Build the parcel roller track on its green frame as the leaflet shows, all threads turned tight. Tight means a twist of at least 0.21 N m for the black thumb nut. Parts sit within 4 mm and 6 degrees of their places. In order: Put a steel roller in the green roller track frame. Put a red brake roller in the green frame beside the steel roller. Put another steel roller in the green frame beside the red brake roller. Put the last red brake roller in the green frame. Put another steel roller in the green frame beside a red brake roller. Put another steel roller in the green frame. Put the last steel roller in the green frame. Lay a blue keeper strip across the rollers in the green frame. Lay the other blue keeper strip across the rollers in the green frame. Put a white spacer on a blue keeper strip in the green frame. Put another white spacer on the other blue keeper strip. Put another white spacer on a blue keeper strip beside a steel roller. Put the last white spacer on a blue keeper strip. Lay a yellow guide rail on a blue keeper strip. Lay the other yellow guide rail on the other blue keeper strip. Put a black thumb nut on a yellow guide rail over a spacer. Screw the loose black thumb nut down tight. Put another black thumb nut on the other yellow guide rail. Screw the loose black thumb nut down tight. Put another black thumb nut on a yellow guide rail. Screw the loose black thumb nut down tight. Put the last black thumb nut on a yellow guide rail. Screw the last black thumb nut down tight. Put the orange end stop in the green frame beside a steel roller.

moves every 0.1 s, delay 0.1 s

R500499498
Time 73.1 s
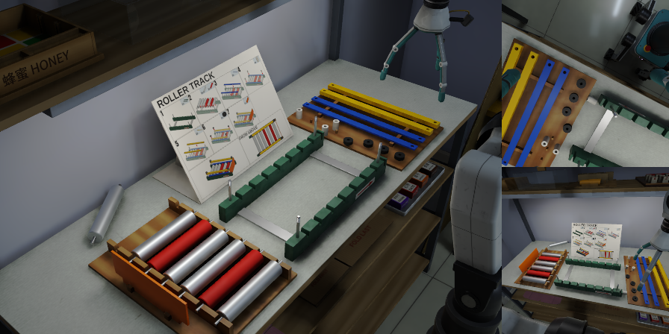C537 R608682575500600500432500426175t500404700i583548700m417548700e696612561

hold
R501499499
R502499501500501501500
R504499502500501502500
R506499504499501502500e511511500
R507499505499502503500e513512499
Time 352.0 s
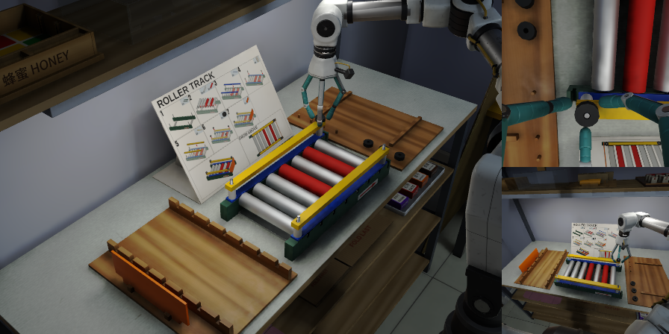C537 R547723595501600499407500463039t500474699i523513699m478513699e635642587

R501496497501443501500
R501497498501437501500i501499499e502503502
R500498498501434501500
R500498498500437501500
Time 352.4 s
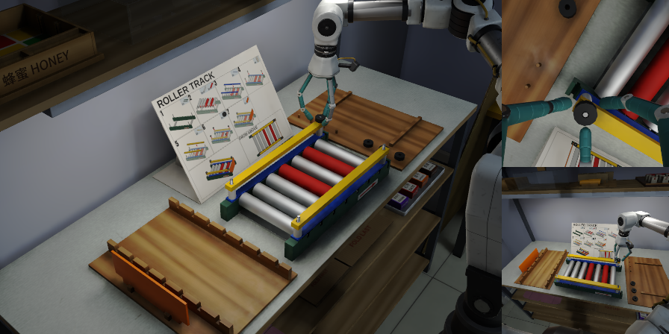C537 R547722594500600500445500417039t500474699i522514700m478513699e636643587

R500498498500444501500
R500499499500460500500
R500499499501477500500
hold
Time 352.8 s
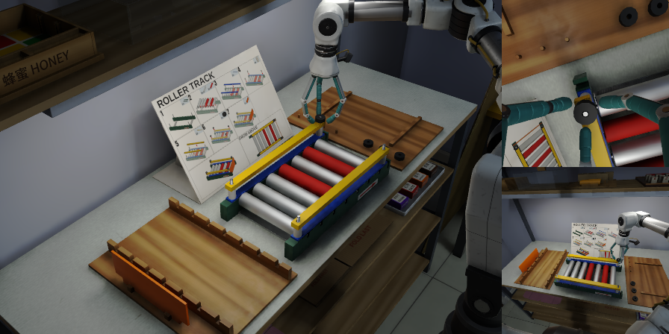C537 R547722594499600499507499400039t500474699i523513699m478513699e636644588

hold
hold
hold
Rt500502500i498499500m502499500
Rt500508500i493497500m507496500
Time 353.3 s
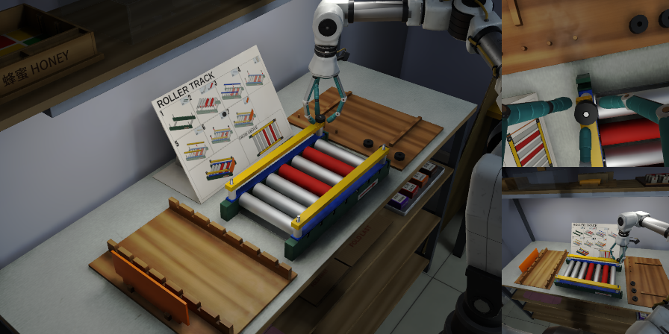C537 R546722594499600500516500401039t500474699i523513699m478513699e636644588

Rt500511500i490495500m509494500
Rt500501500i499499500m501499500
Rt500511496i484491494m514492494
Rt500523490i470483486m528484486
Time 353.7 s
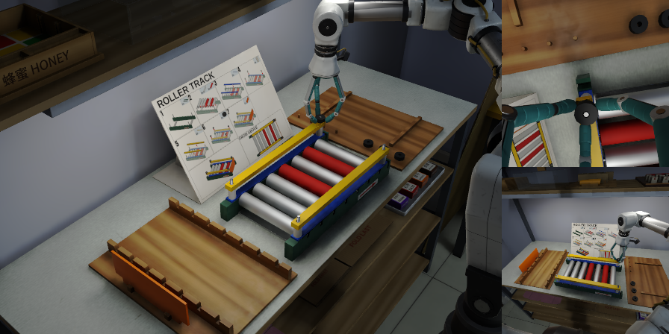C537 R547722594499600500516500401027t500480699i518510699m484509699e636644588

Rt500530487i462478481m536479481
R501498498t500528489i464480482m535480483
R501497497500502499500m535480482
R501497497500506499500t500531487i460477478m540477478
R500497497500511499500t500529488i462479480m538478480
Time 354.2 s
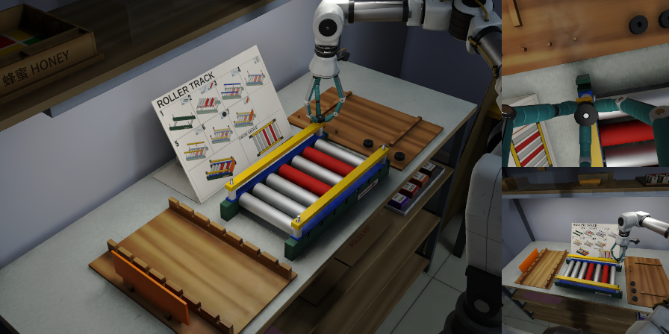C537 R547722594500600500515500401022t500483697i516509698m485509698e636644588

R501497497500514500500t500533485i457477476m542475476
R501497498500515500500t500537483i452476472m546472472
R501497498500516500500t500539482i449475470m547470470
R501497497500516500500t500538482i449476470
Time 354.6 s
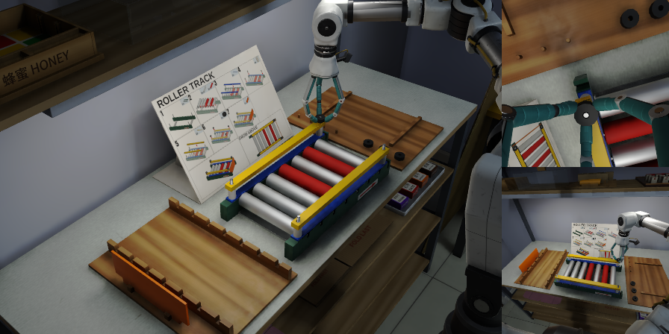C537 R547722594500600499502499400021t500484697i517507698m486510698e636644588

R501497497501516500500m547469470
R501497497501516500500
R501497497500516500500
R500497497500516500500i448477470
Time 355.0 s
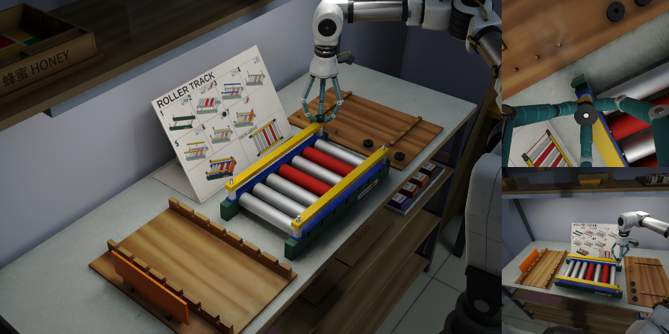C537 R547722594500600500484500401021t500484697i516507698m486510698e636644588

R500497498500516500500e499497500
R500497497500515500500
R500497497500515500500i448478470m546468470
R500497497500516500500
